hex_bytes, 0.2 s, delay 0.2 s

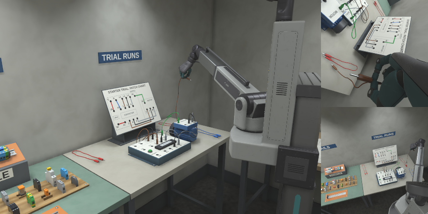R 181 291 1926, -1 87 50, -84 26 -47, 0, tips 18 40 104, 23 51 102, 7 32 70, -7 29 65, -17 31 57. Base. Camera 667, 0 26 97, 100 1 0

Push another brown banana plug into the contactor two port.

6D379955483F702812FFF800800800800800800800800800800800800800800800800800800
